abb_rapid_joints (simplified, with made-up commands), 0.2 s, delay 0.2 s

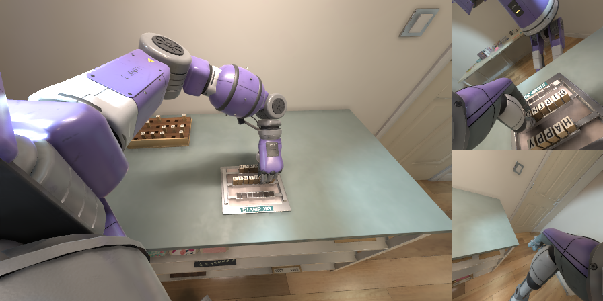R joints 19 121 17 131 86 -52 59, 440 -261 317, 0 0 -100, 100 0 0, 96, tips 15 -12 123, 21 106 124, 4 106 125, -13 107 122. L joints 113 46 -115 81 131 -71 -111, 447 207 48, 0 0 -100, 64 77 0, 3, tips 15 -33 124, 16 -58 125, 7 -44 63, -11 -43 56. Torso joints 424. Base. Head 46 47. Camera 144 57 525, 47 49 -74, 72 -69 0
T_ROB_R: MoveAbsJ [18.7,120.9,17.0,131.4,86.1,-52.2,59.4], v10, fine, tool0;
T_ROB_R: g_MoveTo 96.0;
T_ROB_R: Set_thumb [15.0,-12.0,123.1];
T_ROB_R: Set_index [21.1,105.6,124.2];
T_ROB_R: Set_middle [4.0,106.3,125.3];
T_ROB_R: Set_ring [-12.5,106.7,121.6];
T_ROB_L: MoveAbsJ [112.6,46.1,-115.1,81.0,131.1,-70.6,-111.1], v10, fine, tool0;
T_ROB_L: g_MoveTo 2.8;
T_ROB_L: Set_thumb [15.4,-33.4,124.1];
T_ROB_L: Set_index [15.8,-57.9,125.4];
T_ROB_L: Set_middle [6.9,-44.5,63.3];
T_ROB_L: Set_ring [-10.8,-43.3,55.6];
Set_torso [424.3];
Set_base [0.0,0.0,0.0];
Set_head [46.1,47.4];

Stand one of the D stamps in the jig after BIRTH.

T_ROB_L: MoveAbsJ [112.5,46.1,-115.2,80.9,131.1,-70.6,-111.1], v10, fine, tool0;
T_ROB_L: g_MoveTo 6.1;
T_ROB_L: Set_thumb [15.2,-30.3,124.0];
T_ROB_L: Set_index [15.7,-60.6,125.3];
T_ROB_L: Set_middle [6.9,-44.5,63.2];
T_ROB_L: Set_ring [-10.8,-43.4,55.5];
Set_head [46.0,47.4];
